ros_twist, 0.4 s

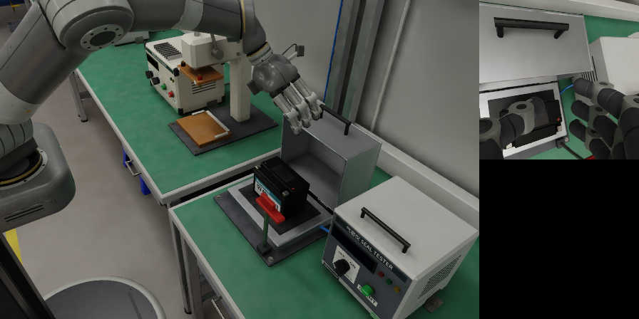R 701 -190 320, 38 -44 -82, -22 -90 38, 33, tips 0 -31 176, 30 26 178, 0 26 178, -30 25 178. Camera 152 -762 810, 42 65 -63, 84 -54 1

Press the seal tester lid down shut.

twist: {linear: {x: 0.093, y: -0.002, z: 0.034}, angular: {x: -0.29, y: 0.23, z: 1.12}}
gripper: {position: 0.029}
thumb: {thumb_x: 0.000, thumb_y: 0.009, thumb_z: 0.001}
index: {index_x: 0.000, index_y: 0.008, index_z: 0.001}
middle: {middle_x: 0.000, middle_y: 0.008, middle_z: 0.001}
ring: {ring_x: 0.000, ring_y: 0.008, ring_z: 0.001}
